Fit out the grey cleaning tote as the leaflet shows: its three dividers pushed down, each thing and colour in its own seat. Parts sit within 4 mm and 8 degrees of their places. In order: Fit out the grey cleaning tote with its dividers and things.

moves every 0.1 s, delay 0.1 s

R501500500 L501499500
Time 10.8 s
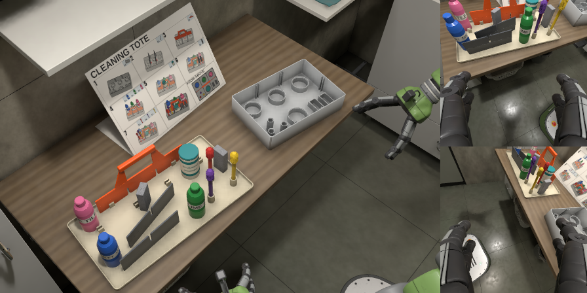C553 R601745444429567478456482588126t518426647i518574647m482574647r482426647e665736391 L500760347474570566593499537126t518574647i518426647m482426647r482574647e588735324

R501497500 L501496500
R501490500e500491500 L501490500e500491500
R501483500e500482499 L501483500e501483500
R502482500e500480499 L501481500e501480500
R502487500e500486499 L501486500e500486500
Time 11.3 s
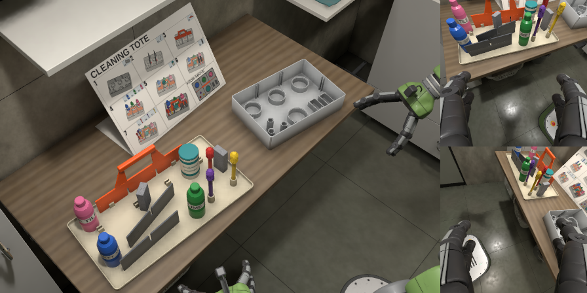C553 R601739444429567478456482588126t518426647i518574647m482574647r482426647e665730391 L500754347474570566593499537126t518574647i518426647m482426647r482574647e588729324

hold
hold
hold
hold
hold
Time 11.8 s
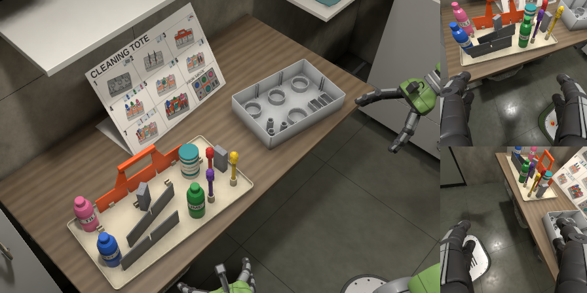C553 R601738444429567479456482588126t518426647i518574647m482574647r482426647e665728391 L500753347474570566593499537126t518574647i518426647m482426647r482574647e588728324

R503500508500502500500 L498498498498502500500t500496500i500504500m500504500r500496500
R504500518500504501500e494500508 L494497495496504499500t500490500i500510500m500510500r500490500
R506499527500506501500e491500514 L488496493494506498500t500488500i500512500m500512500r500488500
R508499533500508500500 L484496492493507498500t500490500i500511500m500511500r500489500
R511500540500510500500 L480496490491509498500t500493500i500511500m500511500r500489500
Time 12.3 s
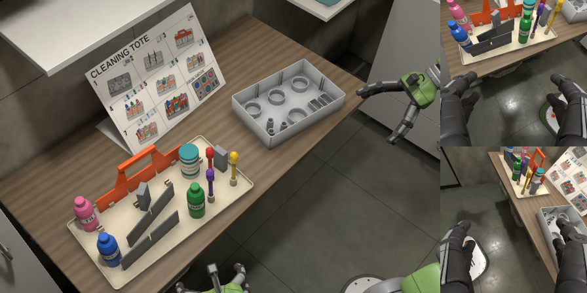C553 R603738455427567484464482591126t518426647i518574647m482574647r482426647e661729396 L495752344481576563596499530107t518561647i518439647m482439647r482561647e579724322

R515500546500512500500 L477494488489510498500t500495500i500511500m500511500r500489500
R520499547500512499500 L476493487487511498500t500495500i500511500m500511500r500489500
R523499547501512499500 L476493486487511498500t500494500i500511500m500511500r500489500
R527500545501513500500 L476493486487511499500t500493500i500511500m500511500r500489500
R530500544501513500500 L476493486487511500500t500492500i500511500m500511500r500489500
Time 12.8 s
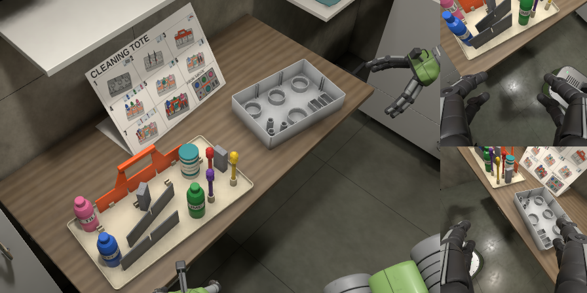C553 R613738480425567500484482597126t518426647i518574647m482574647r482426647e658730411 L482750336496588547600499510080t518552647i518455647m482455647r482545647e559712320

R532499542501512500500 L477493487488510501500t500491500i500512500m500512500r500488500
R534499540500512499500 L478494488488510501500t500491500i500512500m500512500r500488500e473482503
R536499537500512499500 L482495489489509501500t500491500i500512500m500512500r500488500
R536499534501511499500 L486495492492507501500t500490500i500513500m500513500r500487500
R533499527501509500500 L489495494494505502500t500488500i500511500m500511500r500489500
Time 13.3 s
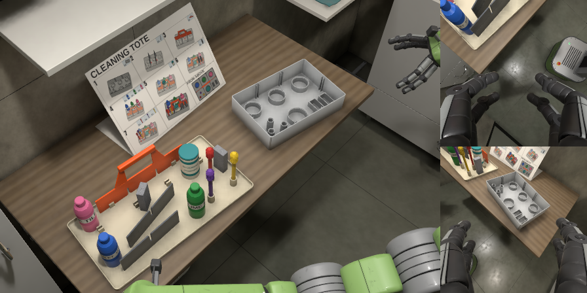C553 R630738501427567515504482598126t518426647i518574647m482574647r482426647e660730425 L471748329503595530600499492048t518537647i518473647m482473647r482527647e545702321

R528500521500508500500 L493497495495503502500t500488500i500506500m500506500r500494500
R522500515500506499500 Lt500487500i500504500m500504500r500496500
R516499510501504499500 Lt500496499i500507498m500507498r500493498
R508499505 L501500500500500500500t500488496i500520493m500520493r500480493
R503500501500501500500 Lt500498500i500501500m500501500r500499500
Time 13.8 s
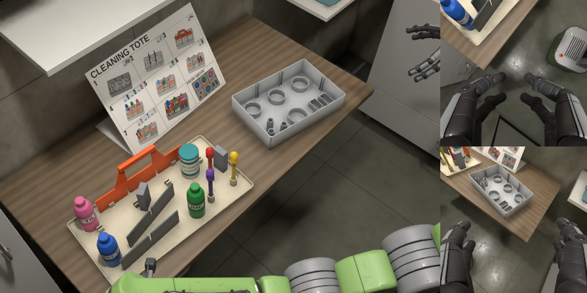C553 R640738509429567522513482597126t518426647i518574647m482574647r482426647e663729430 L469747328503597526599500489019t518522646i518487645m482487645r482513645e543700321

Lt500491498i500507497m500507497r500493497
Lt500502502i500489503m500489503r500511503
Li500492502m500492502r500508502
hold
R502499500 L502498499t500501500
